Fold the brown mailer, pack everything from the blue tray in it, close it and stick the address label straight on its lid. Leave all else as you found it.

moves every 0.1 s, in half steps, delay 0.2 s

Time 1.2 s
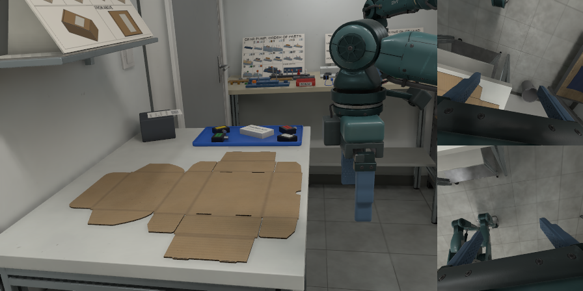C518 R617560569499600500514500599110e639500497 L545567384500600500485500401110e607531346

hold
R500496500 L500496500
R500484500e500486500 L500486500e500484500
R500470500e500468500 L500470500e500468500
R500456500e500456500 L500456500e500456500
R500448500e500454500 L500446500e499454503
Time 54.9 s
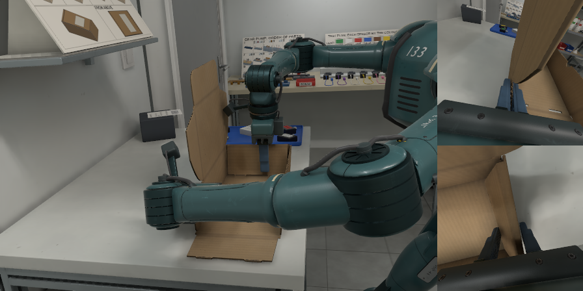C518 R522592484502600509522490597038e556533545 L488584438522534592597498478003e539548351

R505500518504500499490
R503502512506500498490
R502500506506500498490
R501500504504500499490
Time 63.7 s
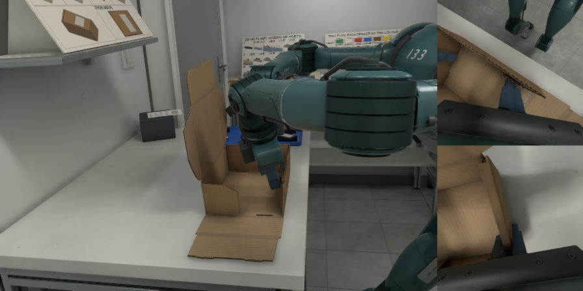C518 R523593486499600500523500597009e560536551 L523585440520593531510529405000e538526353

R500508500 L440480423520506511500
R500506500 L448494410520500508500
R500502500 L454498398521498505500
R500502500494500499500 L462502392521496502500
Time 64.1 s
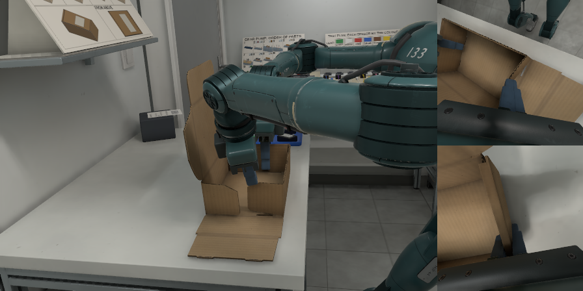C518 R523593486499600500523500597009e560535551 L510577428516590541497542409000e545528344

R501500502491500501500 L467506389518492498500
R501500502488498501500 L473516387516484489500
R500500500488500501500 L475530393515480483500
R500502500487500502500 L483556419511484485500
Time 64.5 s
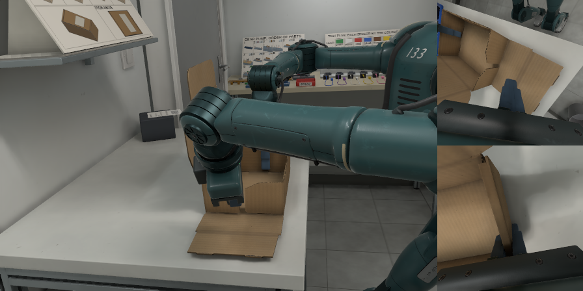C518 R523593486499600498523502597009e560536553 L502577409513584554498554416000e557533333

R500502500488500501500e507508514 L492574457504492492500e502508499
R501500502493500500500 L502560511
L508526548501502502500
L512484553516504501500
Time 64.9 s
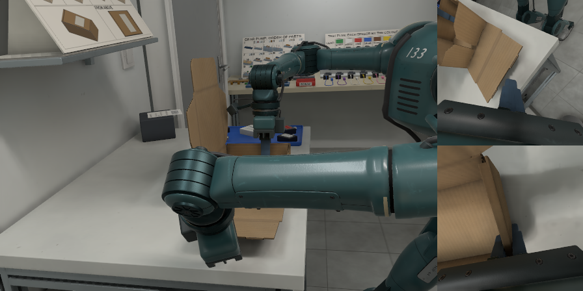C518 R523593487497599489522511597009e563537556 L498587389514576563513562422000e561536331

L509450542528506502518
R500502500503500498500 L511440544532510505500
R499502498508500497500 L514448559527514508540
R499502496508500497500 L516466576519518516536
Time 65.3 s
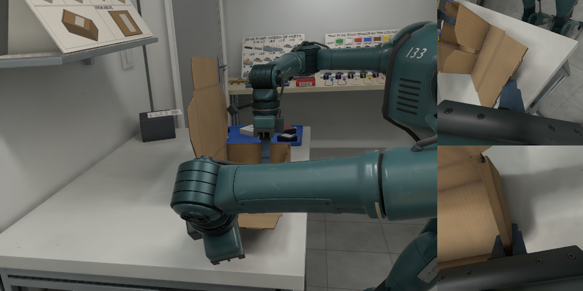C518 R523593487497599488522512597009e563537557 L500588397515572568511567427000e561537331

R499502491508500497500 L518480590510520522540
R498502494506500498500 L518488594502516520500
R499502496508500497500 L516490586496512515500
R499506496 L514500573491506508500
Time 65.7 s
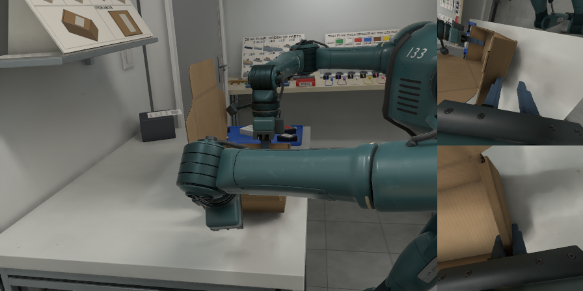C518 R523593487498600496523504597009e561536554 L503578412517561577495579439034e559537332

R501508497502500499500 L512510557487502506500
L511516544476500507500e471476525
L509520538464500508494e462464533
L506518530457500508500
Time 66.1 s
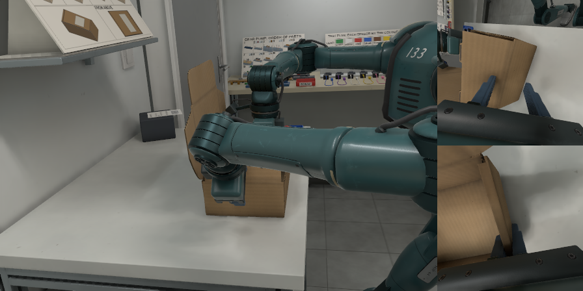C518 R523593487499600500523500597009e560535551 L506577427516567573485575435055e553536336

L503520515452500508488
L501516504454500510500
L500516500455500509500
L500522500455500509500
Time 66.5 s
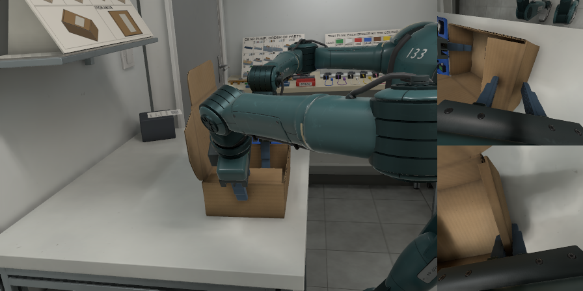C518 R523593487499600500523500597009e560535551 L507580433511585551482552417042e545529344

L501530502455500509500
L500538500455500509500e462470565
L498538497455500509503e464470571
L497534492454500510500
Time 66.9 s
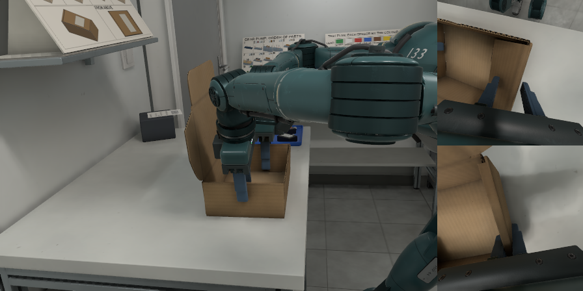C518 R523593487499600500523500597009e559535551 L507583433505596526479527406042e537523354

L496526491457500508488
L497514488472500505500
L495504486489500502474
L497500485
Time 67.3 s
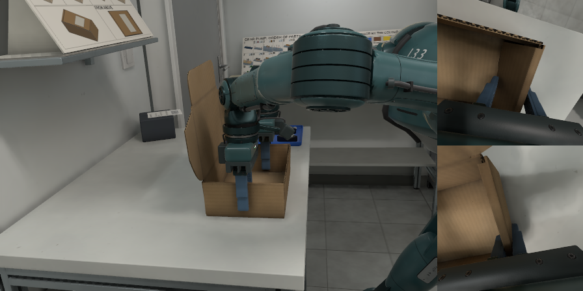C518 R523593487499600500523500597009e559535551 L507590433498600491478491403044e531517368

R500510500 L496498483498500501490
L497502488496500501490
L498502494494500502490
L498502494494500502490
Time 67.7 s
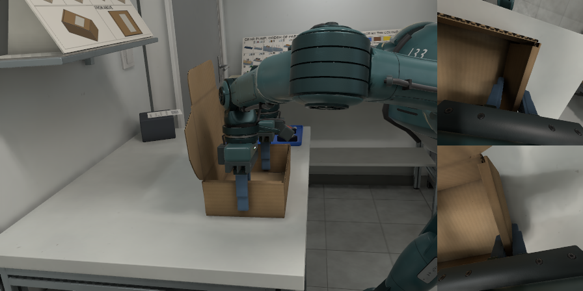C518 R523593486499600500523501597009e559535551 L507590430498599489478489403025e531517367

L498502497497500499490
L498504501511500498490
L502506506523500494493
L502504506518500495494
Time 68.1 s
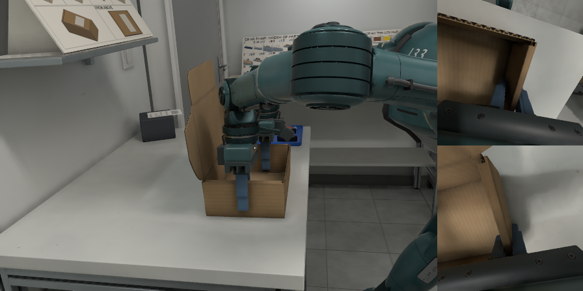C518 R523593486499600500523500597009e559535551 L506590429497599489478489403015e531517366

L501502504506500498495
L501502504500500500495
L501502504500500500495
L501504504
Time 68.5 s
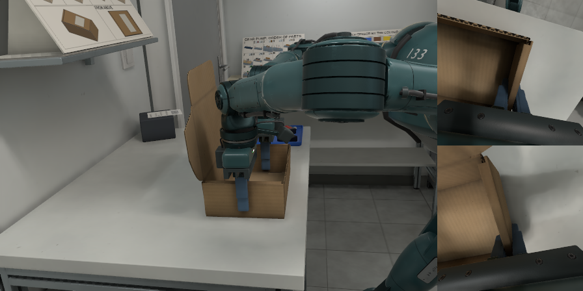C518 R523593486499600500523500597009e559535551 L507590430500600500478500402009e533520361

L499512503
L499520503
L499530503
L501538502
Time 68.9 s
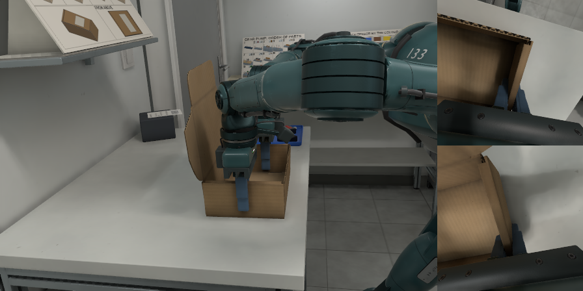C518 R523593486499600500523500597009e559535551 L507590430500600499478499402009e533520362

L501538502
L502530503
R500506500 L502512503
R500502500499500498513 L501498502501500497513
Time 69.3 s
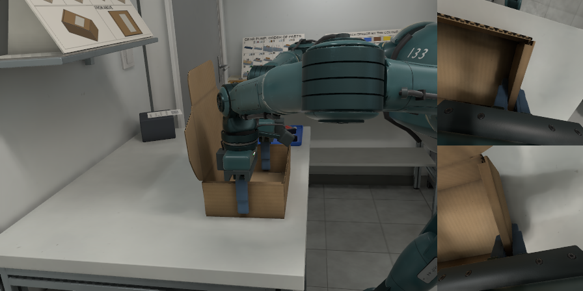C518 R523593486499600500523500597009e559535551 L506592430499600499478499402009e533521362

L501496502
hold
L501498502
R498492501 L500492500502500499500
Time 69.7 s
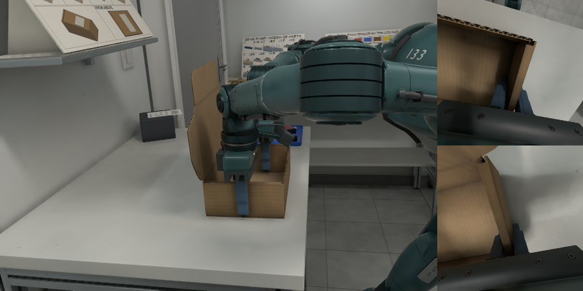C518 R523593486500600500523500597018e559536551 L506592430499600499478499402020e533521362

R488464503500498500500 L500464500e506480498
R479432505 L500432500e511466498
R476414504 L501416502
R477418506 L500420500
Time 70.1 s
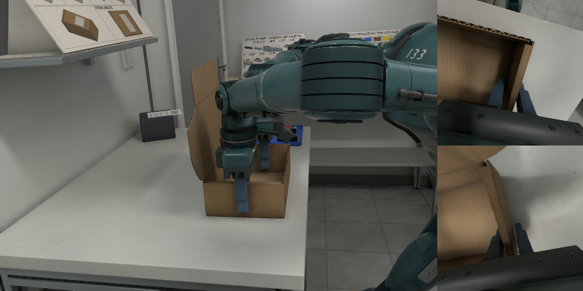C518 R522592486500600500523500597022e559534551 L507591430500600500478500402022e533519361

R485448503 L500452500
R494482502501500502478 L500484500500500500478
R499506498 L499506503
R499514498 L499512503
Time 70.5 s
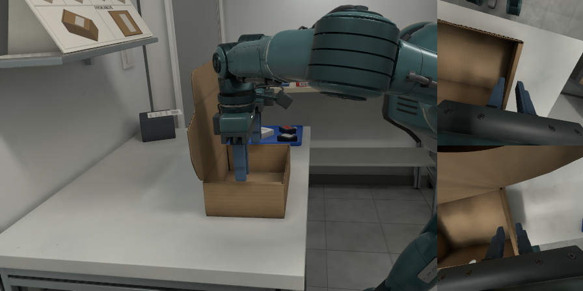C518 R518575488500600499522501598022e559527549 L507574430500600500478500402022e536513361

R499518498 L501518502
R499518498 L500518500
R500518500 L500520500
R500520500 L500520500
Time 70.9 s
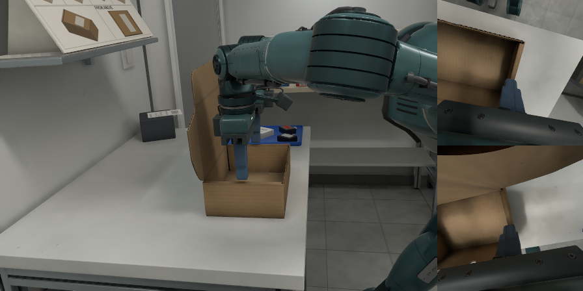C518 R517576487499600500522500598000e559527549 L507575431500600500478500402000e535514361

R500528500501500497500 L500526500
R500532500 L499532498
R501534502
hold
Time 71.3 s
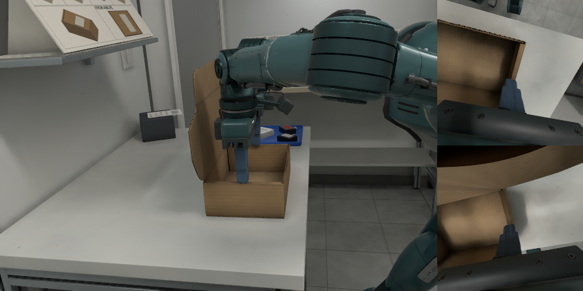C518 R517578487498600499522501598000e559528549 L507577431499600501478500402000e535515361

hold
hold
R501502502 L501500497
R503476508501502497540 L498470494499496496526e508482497
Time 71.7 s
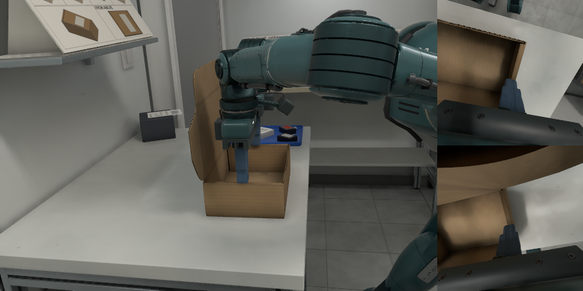C518 R517578487498600499522501598000e559528549 L507577431498600501478500402000e535515361

R511464544502510503540 L498454480503476493500
R523464586505520507540 L500450464508456490500
R526480608505524507540 L501462456508444487500
R520488607505526507540 L495466455507440485500
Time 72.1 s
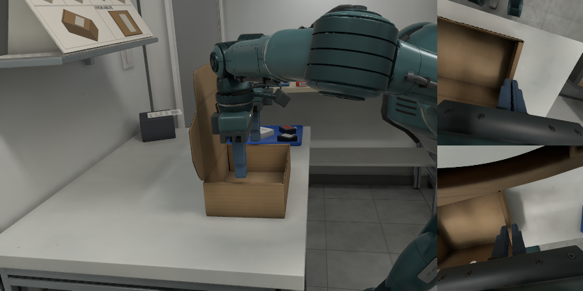C518 R518574490499600500525500597013e560526552 L506572429501600501485501401006e536513360

R518494607505526507540e568496567 L497468453509438484500
R518498607505526507533e571496561 L497466453510438486500
R514504609505524507500 L499468452509438484500
R509508608505524507500 L497468453509438484500e536502463
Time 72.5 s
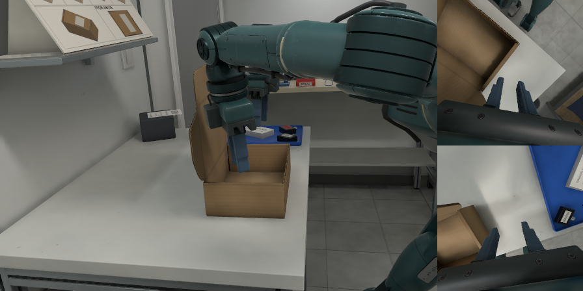C518 R522571510495600503540499592044e574525567 L506565421508599508522506403026e542513351

R504516609505524507500 L497468453509436484500
R501522608505524507500 L497466453509436484500
R498526606505524507500 L497468453509438484500
R493532607506524508500 L497468453508440487500
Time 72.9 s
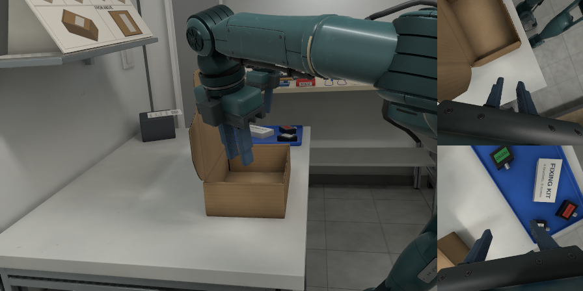C518 R525572536490599508558499582073e588527578 L506557410513597522568508427026e550514343

R489538604506524508500 L497468453508442487500
R490538599505522507500 L498470458506448488500
R494526565502514503500 L498482472504468492500
R497510524501506502500 L500494490502488496500
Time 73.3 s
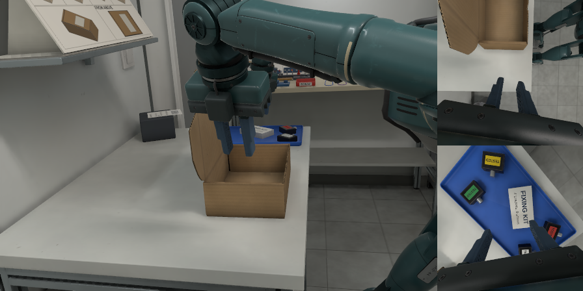C518 R525578556487598513569500572073e599531583 L505551401510594532591504459026e557518336

R498502501
hold
hold
hold
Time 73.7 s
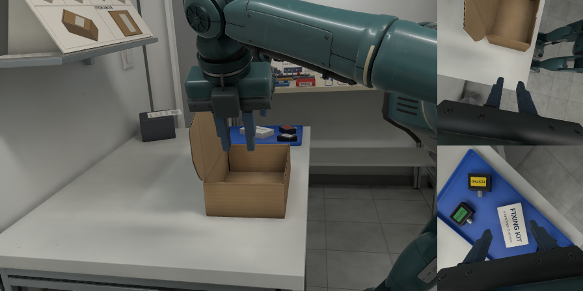C518 R523582567486598516576500565073e601533584 L505548396508592537598500479026e559519334

hold
L501500502
hold
hold
hold
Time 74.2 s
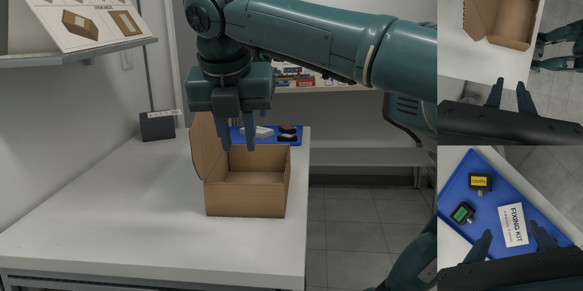C518 R523582566486598516576500565073e601533584 L505548397508593537598500478026e559519334

R504530502500500500503
R508558504500502500500e509510503
R508562504 L500500500
R503544501
R502524499
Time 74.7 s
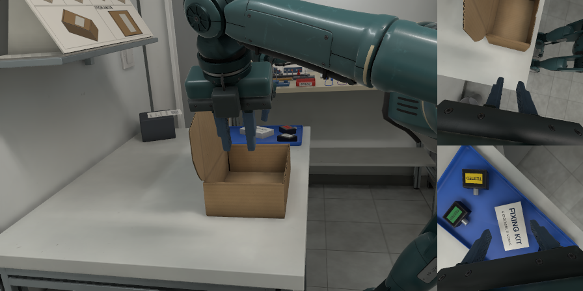C518 R524588567486598516576500565076e602534584 L505548397508593537598500478026e559519334

hold
hold
R500500500500500500460
R500500500500500500460
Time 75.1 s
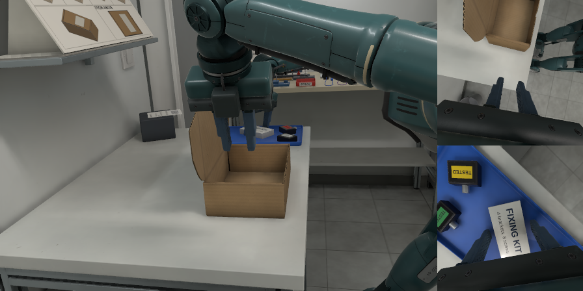C518 R525594567486598516576500565076e602536584 L505548396508593537598500478026e559519334

R500500500500500500460
R500500500500500500460
R500500500500500500460
R500500500500500500490
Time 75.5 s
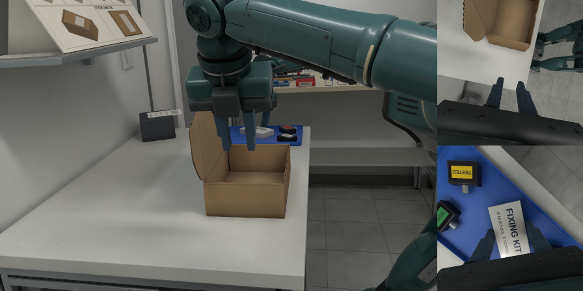C518 R525594567486598516576500565055e602536584 L505548396508593537598500478026e559519334

R500500500500500500490
R500500500500500500490
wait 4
R500462500
R501428494500502500500
R509424460500508500500
R518446420500516500500
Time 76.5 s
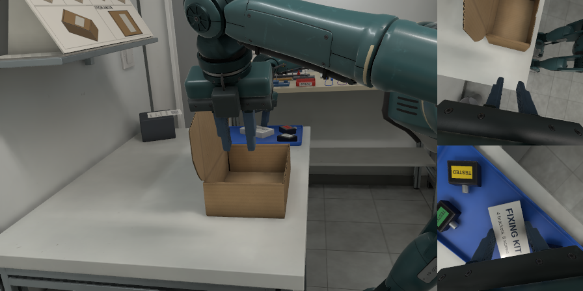C518 R525594567487598516576500565054e602535584 L505548397508593537598500478026e559519334

R519458397500520500500
R517462398500522500500
R515466398499522498500e442474472
R510470398499522498500e439472467
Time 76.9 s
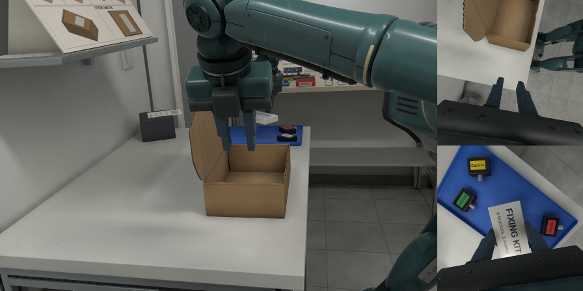C518 R527580556487598517581500559054e598531582 L505548397508593537598500478026e559519334

R504476396500522500500
R499482399498522501500
R493490398498522501500
R489494399498522501500
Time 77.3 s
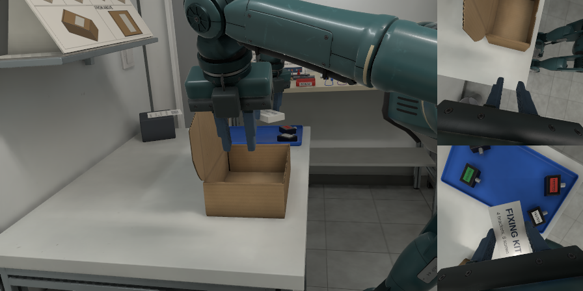C518 R529572532491598519590500543054e585526575 L505548396508593537598500478026e559519334

R485498394499524498500e427474426
R481500394499524498500e435462419
R479500395500524500500e440468413
R479500398498522501500
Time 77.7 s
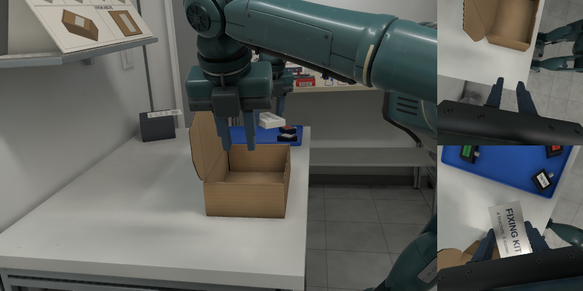C518 R527571510494598520596500528054e570522562 L505548397508593537598500478026e559519334

R478500397498522501500
R476500395498524501500
R478502394498524501500
R481504394498524501500
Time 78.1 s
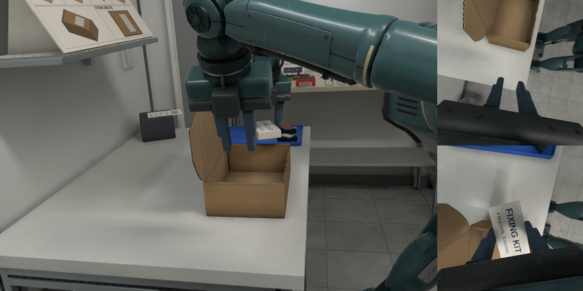C518 R522571488498598521599500511054e558518543 L505548397508593537598500478026e559519334

R481506394500522500500
R482508396500522500500
R481510394499524503500
R482518403499522503500
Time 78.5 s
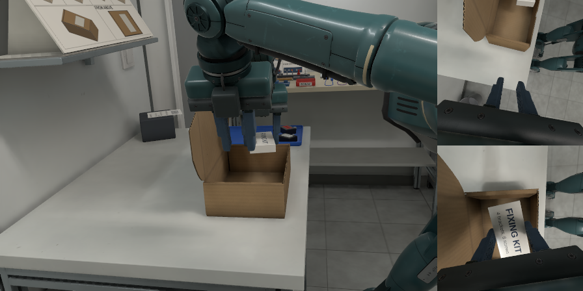C518 R519571469501598521600500495054e551518521 L505548396508593537598500478026e559519334

R489552437498514501500
R494584477
R497590499
R499572503
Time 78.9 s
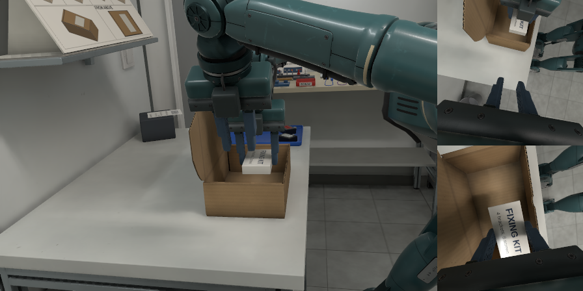C518 R515574448505598521598500479054e550522500 L505548396508593537598500478026e559519334

R500550500
R500534500500498500510
R500518500500500500508
R500506500500500500500
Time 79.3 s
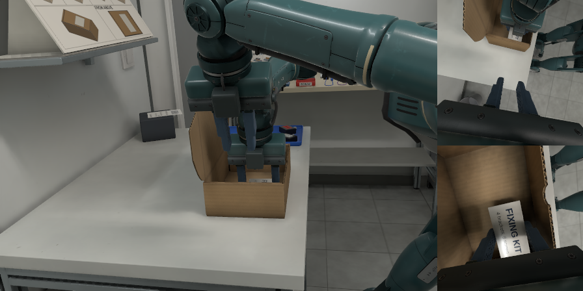C518 R515592447504598520598500478054e548530500 L505548396508593537598500478026e559519334

hold
hold
hold
R499460503
R499422503
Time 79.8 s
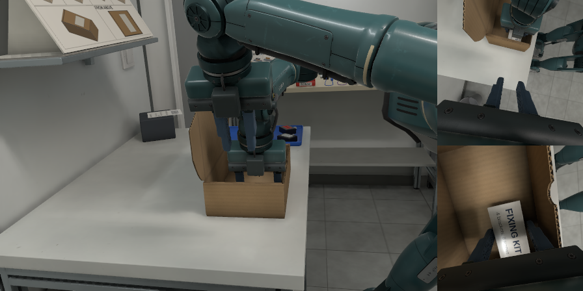C518 R515595447504598521598500479062e548532500 L505548396508593537598500478026e559519334

R500402500
R502410506500498500506
R509436545500488500500
R516466586502478499500
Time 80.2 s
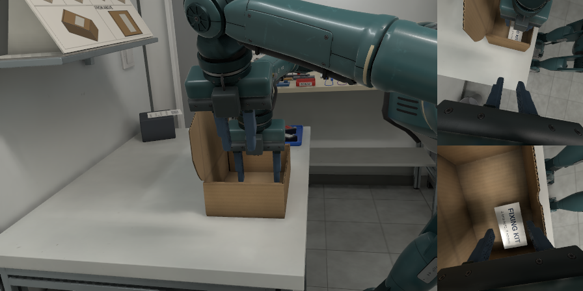C518 R515582447504598520598500479062e549525501 L505548397508593537598500478026e559519334

R519484608502472499500
R521488612500468500500
R520492607500466500500
R519496608502466499500
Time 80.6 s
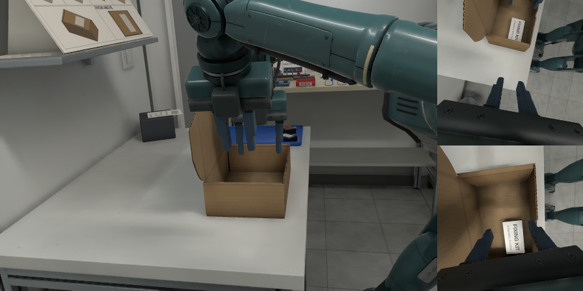C518 R517572461501598521600500492068e550519516 L505548397508593537598500478026e559519334

R519498613502466499500
R520500615502464499500
R520500615502462499500
R519500616502460499500e566504600
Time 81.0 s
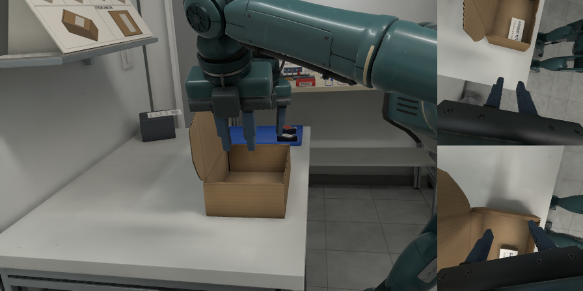C518 R521571484496598520599501517068e556518540 L505548396508592537598500478026e559519334

R517500610502460499500
R513502603502458499500
R499508593502456499500
R481512586502452499500
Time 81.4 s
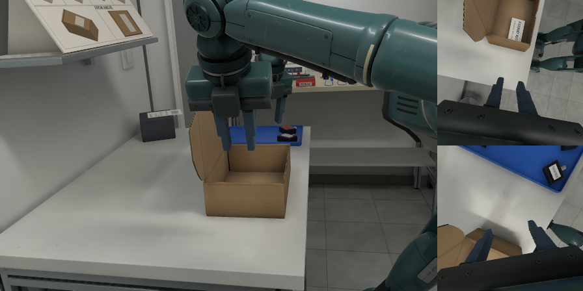C518 R525570505491598519591501541068e570519561 L505548397508593537598500478026e559519334

R453522583502448499500
R427532581502448499500
R419532580502454499500
R422528580500460500500
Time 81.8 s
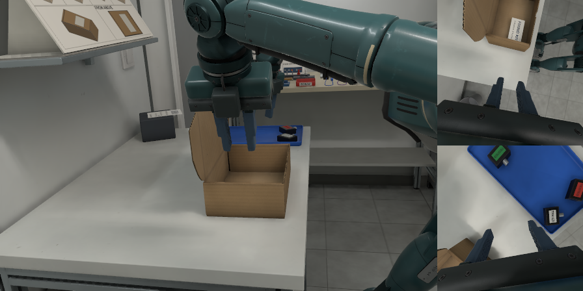C518 R522573527485598514569501572068e581524573 L505548396508593537598500478026e559519334

R426522583501464502500
R426520583501466502500
R425516581501470502500
R429514573500476500500
